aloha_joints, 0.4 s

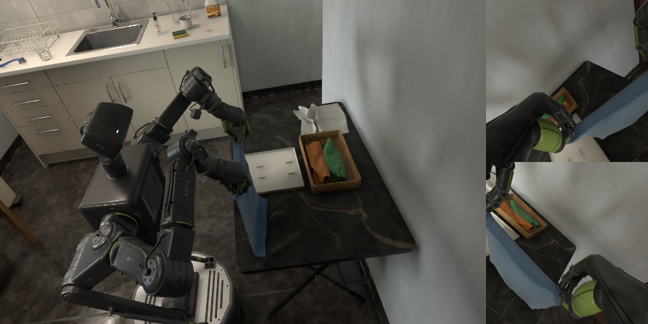R joints 117 39 -70 114 90 -100 67, 401 -104 314, 0 0 -100, 98 17 0, 2, tips 16 39 123, 23 56 125, 6 56 125, -10 43 56, -22 42 51. L joints 123 39 -75 112 93 -99 67, 403 113 329, 0 0 -100, -99 11 0, 0, tips 16 -45 122, 24 -52 124, 7 -54 125, -10 -43 56, -22 -42 51. Torso joints 253. Base. Camera 529 -786 1029, -10 74 -66, 99 0 -15
[2.140, 0.687, -1.307, 1.953, 1.621, -1.732, 1.178, 0.00, 0.016, -0.045, 0.122, 0.024, -0.052, 0.124, 0.007, -0.054, 0.125, -0.010, -0.043, 0.056, -0.022, -0.042, 0.051, 2.040, 0.678, -1.225, 1.997, 1.575, -1.737, 1.162, 0.02, 0.016, 0.039, 0.123, 0.023, 0.056, 0.125, 0.006, 0.056, 0.125, -0.010, 0.043, 0.056, -0.022, 0.042, 0.051, 0.253, 0.000, 0.000, 0.000]

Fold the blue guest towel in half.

[2.171, 0.664, -1.287, 1.900, 1.646, -1.765, 1.154, 0.00, 0.016, -0.052, 0.119, 0.022, -0.048, 0.122, 0.006, -0.049, 0.122, -0.010, -0.043, 0.056, -0.021, -0.041, 0.051, 2.076, 0.662, -1.202, 1.944, 1.607, -1.772, 1.134, 0.00, 0.017, 0.050, 0.119, 0.022, 0.050, 0.122, 0.006, 0.051, 0.122, -0.010, 0.044, 0.056, -0.021, 0.042, 0.051, 0.253, 0.000, 0.000, 0.000]
